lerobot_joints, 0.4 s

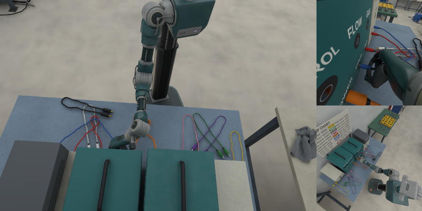R joints 20 13 16 78 -34 -80 106, 548 -491 43, 44 -20 -87, -42 -91 0, 2, tips 17 34 106, 18 57 108, 6 45 63, -10 43 56, -22 41 50. Torso joints 785. Base. Camera 856 -454 1108, -44 21 -87, 30 95 8
{"j1.pos": 20.5, "j2.pos": 13.2, "j3.pos": 15.8, "j4.pos": 78.1, "j5.pos": -34.0, "j6.pos": -80.0, "j7.pos": 105.6, "grip.pos": 2, "thumb_x.pos": 16.9, "thumb_y.pos": 34.0, "thumb_z.pos": 106.1, "index_x.pos": 18.4, "index_y.pos": 57.0, "index_z.pos": 108.2, "middle_x.pos": 6.4, "middle_y.pos": 45.2, "middle_z.pos": 62.9, "ring_x.pos": -9.9, "ring_y.pos": 43.2, "ring_z.pos": 56.0, "little_x.pos": -22.4, "little_y.pos": 41.5, "little_z.pos": 50.4, "t1.pos": 785.1, "forward.pos": 0.0, "left.pos": 0.0, "turn_left.pos": 0.0}

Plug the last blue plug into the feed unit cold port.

{"j1.pos": 22.0, "j2.pos": 13.5, "j3.pos": 15.6, "j4.pos": 76.1, "j5.pos": -34.2, "j6.pos": -79.3, "j7.pos": 106.1, "grip.pos": 0, "thumb_x.pos": 19.8, "thumb_y.pos": 53.0, "thumb_z.pos": 95.1, "index_x.pos": 22.4, "index_y.pos": 38.1, "index_z.pos": 95.2, "middle_x.pos": 6.4, "middle_y.pos": 44.4, "middle_z.pos": 62.5, "ring_x.pos": -10.2, "ring_y.pos": 43.5, "ring_z.pos": 55.6, "little_x.pos": -21.6, "little_y.pos": 42.1, "little_z.pos": 50.6, "t1.pos": 785.1, "forward.pos": 0.0, "left.pos": 0.0, "turn_left.pos": 0.0}
